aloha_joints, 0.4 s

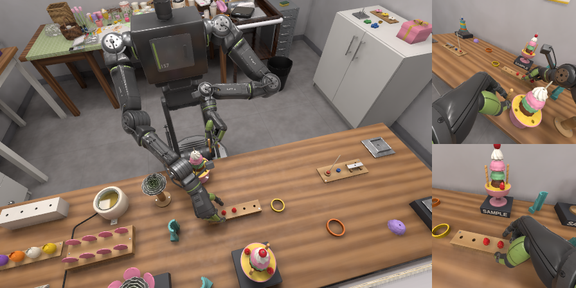R joints 55 0 -46 45 34 -42 50, 686 38 49, 7 55 -84, 99 -12 0, 26, tips 15 18 124, 15 75 125, 7 43 74, -10 40 66, -21 39 59. L joints 47 34 -80 132 -6 -99 144, 439 61 135, 55 -51 -67, -68 -73 0, 0, tips 16 -37 125, 17 -55 126, 7 -45 63, -10 -43 56, -22 -42 51. Torso joints 456. Base. Camera 973 -14 820, -61 11 -79, 25 97 -6
[0.823, 0.591, -1.402, 2.308, -0.098, -1.731, 2.518, 0.00, 0.016, -0.037, 0.125, 0.017, -0.055, 0.126, 0.007, -0.045, 0.063, -0.010, -0.043, 0.056, -0.022, -0.042, 0.051, 0.956, 0.007, -0.803, 0.794, 0.602, -0.730, 0.872, 0.27, 0.015, 0.018, 0.124, 0.015, 0.075, 0.125, 0.007, 0.043, 0.074, -0.010, 0.040, 0.066, -0.021, 0.039, 0.059, 0.456, 0.000, 0.000, 0.000]

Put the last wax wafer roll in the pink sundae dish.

[0.805, 0.547, -1.419, 2.290, -0.131, -1.758, 2.524, 0.00, 0.018, -0.046, 0.122, 0.018, -0.047, 0.123, 0.007, -0.044, 0.062, -0.010, -0.043, 0.056, -0.022, -0.042, 0.051, 0.955, 0.008, -0.803, 0.796, 0.601, -0.730, 0.874, 0.27, 0.015, 0.018, 0.124, 0.015, 0.075, 0.125, 0.007, 0.043, 0.074, -0.010, 0.040, 0.066, -0.022, 0.039, 0.058, 0.456, 0.000, 0.000, 0.000]
